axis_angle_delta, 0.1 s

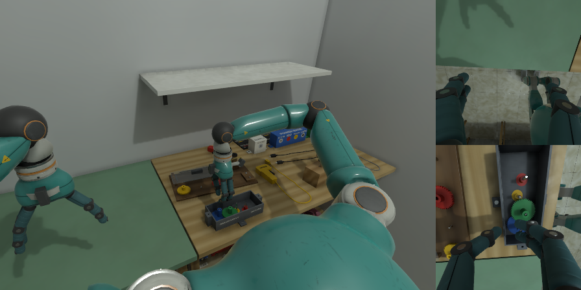R 455 -69 77, -3 3 -100, -100 0 3, 21, tips 0 -20 145, 12 19 147, -12 19 147. L 361 361 221, 0 0 -100, 0 -100 0, 126, tips 0 75 145, 12 -74 147, -12 -74 147. Base. Camera -94 239 617, 78 -41 -48, -46 -89 2

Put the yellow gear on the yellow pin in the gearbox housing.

right position: 4.1 2.4 0.2; rotation: -0.61 -0.79 -0.01 0.4; gripper: 2.2; thumb: 0.0 0.0 0.0; index: 0.0 0.0 0.0; middle: 0.0 0.0 0.0
left position: 0.0 0.0 0.0
base: 0.0 0.0 0.0
